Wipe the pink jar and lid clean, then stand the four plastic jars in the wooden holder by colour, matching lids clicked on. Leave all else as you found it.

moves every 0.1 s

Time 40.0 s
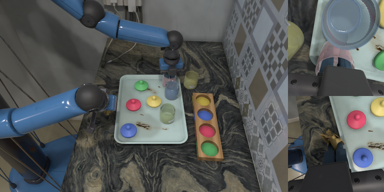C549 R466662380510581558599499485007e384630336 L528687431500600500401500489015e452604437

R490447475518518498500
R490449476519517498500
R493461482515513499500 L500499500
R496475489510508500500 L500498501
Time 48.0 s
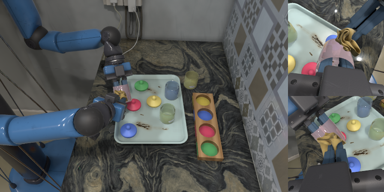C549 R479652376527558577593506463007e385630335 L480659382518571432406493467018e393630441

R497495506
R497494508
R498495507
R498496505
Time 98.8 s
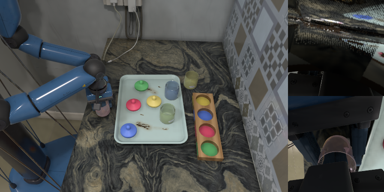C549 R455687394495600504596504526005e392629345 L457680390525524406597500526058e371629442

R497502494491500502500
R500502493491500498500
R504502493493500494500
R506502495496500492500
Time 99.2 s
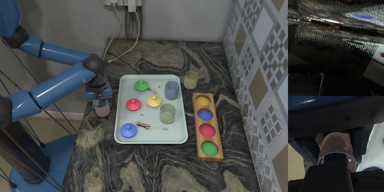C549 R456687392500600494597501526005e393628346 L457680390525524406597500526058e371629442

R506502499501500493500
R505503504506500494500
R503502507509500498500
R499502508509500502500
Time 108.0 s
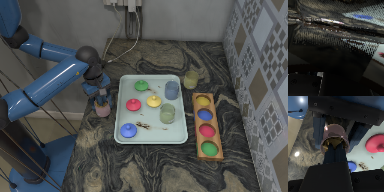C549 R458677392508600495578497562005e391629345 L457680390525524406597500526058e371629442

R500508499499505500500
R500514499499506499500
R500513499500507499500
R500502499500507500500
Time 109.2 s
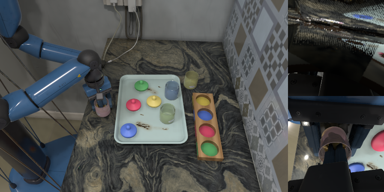C549 R457681391508599493586497550005e391629346 L457680390525524406597500526058e371629442

R501491499500494500500
R501486499500493500500
R500486500500494500500
R499490501501500502500
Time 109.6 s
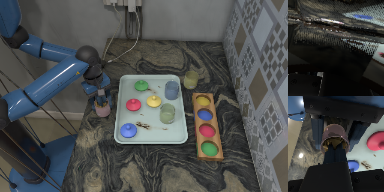C549 R457676392508600494582497557005e391629345 L457680390525524406597500526058e371629442

R498493502503507504500
R496490503505514504500
R496483503506517503500
R497476502505517501500
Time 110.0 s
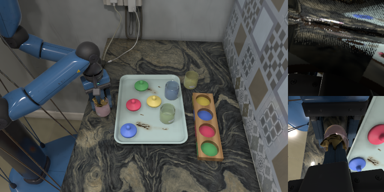C549 R456670393502600501592498538005e392629345 L457680390525524406597500526058e371629442

R501472500503514499500
R516477496502510499500
R532486493500506500500
R543493490
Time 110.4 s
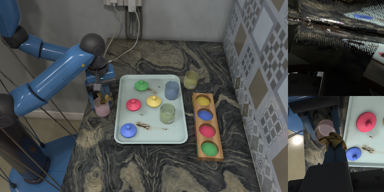C549 R465662390503600502597496526005e397627348 L457680390525524406597500526058e371629442

R548497488
R538498490499500500500
R524499494
R511499497
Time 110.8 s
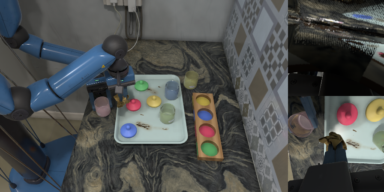C549 R480661386502600501597497526005e409624351 L457680390525524406597500526058e371629442

R503499499500500500500
hold
hold
R504490498500502499500 L500500500500500500522
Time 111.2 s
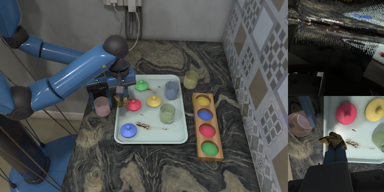C549 R480661386502600501597497526005e410623351 L457680390525524406597500526058e371629442

R511479495501503497500
R525471488502504496500
R538470481502505495500
R549480475502506496500
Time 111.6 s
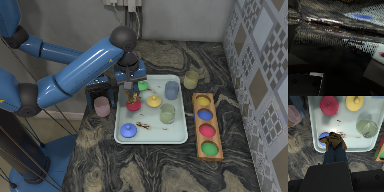C549 R493648380509600504598490519005e417620351 L457680390525524406597500526080e371629442

R555495471501507498500 L501499501
R552510472500507501500 L499497505
R544524476499506503500 L497494510
R529542483498506505500 L494491518
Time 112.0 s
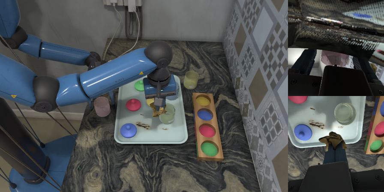C549 R515655368505600503599494510005e433611348 L456678393525524406597500526080e370628441

R514555490498506506500 L493488524
R506554494498505505500 L493489521
R504547497498503504500 L495492514
R502538499 L498496507
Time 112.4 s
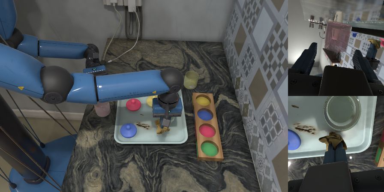C549 R518678365497600500600503504005e442603349 L454674402525524406597500526080e368628437

R500530500
R499521500
R499513500
R499506500 L499499500
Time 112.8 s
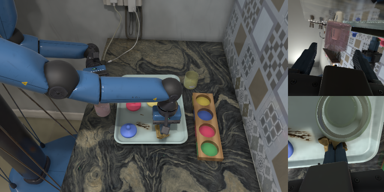C549 R518686365497600500600503504005e446599349 L454674402525524406597500526080e368628437

hold
hold
hold
hold
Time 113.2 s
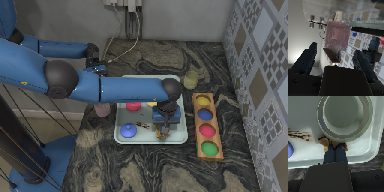C549 R517686365498600500600502504005e445599349 L454674402525524406597500526080e368628437

R500499500e498507500 L500499500e498504500
Re496515499 Le497509499
R500500500e495519499 Le496512499
Re496518499 L500500500e496512499
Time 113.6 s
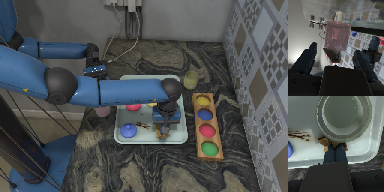C549 R518686365498600500600502504005e444605349 L454674402525524406597500526080e367631437

Re497513499 Le497509499
R500500500
hold
hold
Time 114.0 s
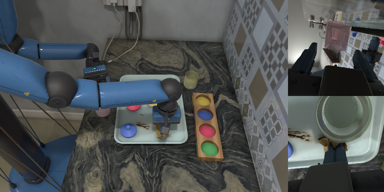C549 R518686365498600500600502504005e443608349 L454674402525524406597500526080e366633437

hold
R500500500500501500540 L506500500505501493460
L513499500512502485460
R500499500500500500500 L522499501521504475460
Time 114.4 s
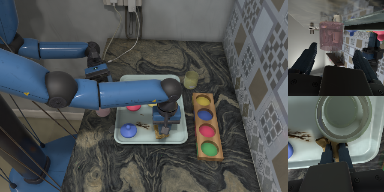C549 R518686365498600500600502503023e443608349 L458674402528532409596481522079e367633437

L530499502529507467500
L534499503533510465460
R499498500 L535498503535513465500
R499492500 L535497503536516467500
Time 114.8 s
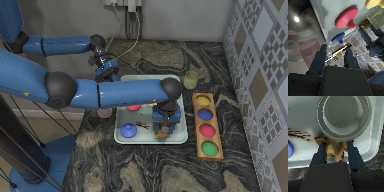C549 R517685365497600500600503503045e443608349 L473674403537556426571431483040e371634441

R500484500 L534497504536518470500
R500472499 L534497504537520473500
R499463496500503499500 L534497504538522476500
R495469481500515495500 L533497504538524480500
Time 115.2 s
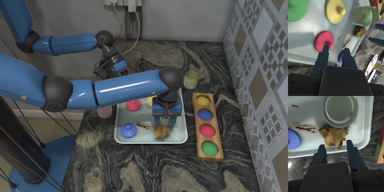C549 R517672364500600500600500498045e440611348 L488672404544575451525437427032e382636443

R489479464501528492500 L532497504538525483500
R486485453502536489500 L531496504538527486500
R485487448503540487500 L530495504537527488500
R485488446506542487500 L525496503530522492500
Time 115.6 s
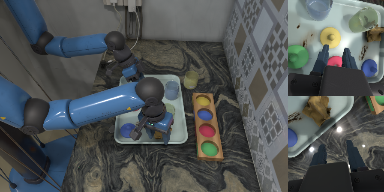C549 R511665343518598499582485445045e425624339 L502671405547585478480486403032e397636440

R485487446508542487500 L517497503521515496500
R485486447510541487500 L508498502511507498500
R485486447511540486500 L502499501
R485486448513539486500
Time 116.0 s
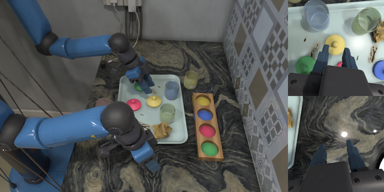C549 R504659319538593498531485406045e409631332 L506670406548587485470501405032e403635438

R485487450514536487500
R488490460512528489500
R493493473509519493500
R497497487505510496500
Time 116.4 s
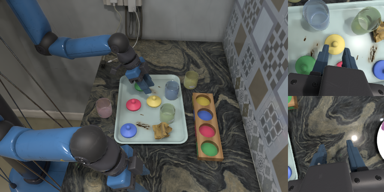C549 R499655304550587496492500400045e400634329 L506670406548587485470500405032e403635438

R499499496
hold
hold
L502504499
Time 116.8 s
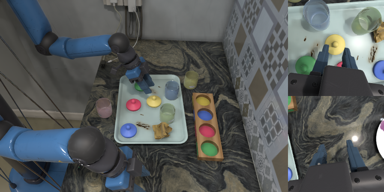C549 R499655304550586496491501400045e399634329 L506670406548587485470500405032e403635438

L505509498
L509516497
L511520497
L511519497
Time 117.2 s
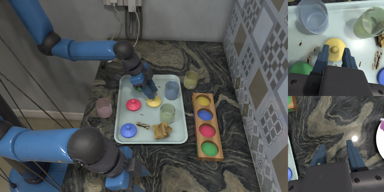C549 R499655304550586496491501400045e399634329 L510678405548587485470500405032e405634437

L508515498
L505509498
L503505499
hold
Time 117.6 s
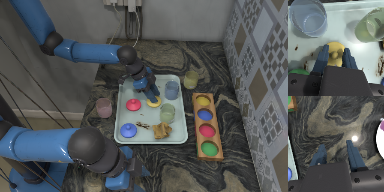C549 R499655304550586496491501400045e399634329 L512682404548587485470500405032e408634436

hold
L500500500
hold
L500500500500500500468
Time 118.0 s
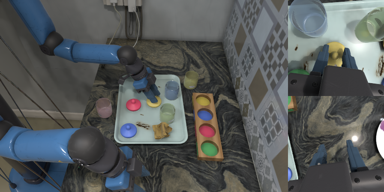C549 R499655304550586496491501400045e399634329 L512682404548587485470500404032e408634436

hold
hold
hold
hold
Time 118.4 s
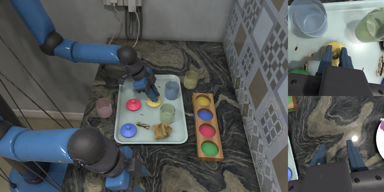C549 R499655304550586496491501400045e399634329 L512682404548587485470500404016e408634436

hold
hold
hold
L500493500
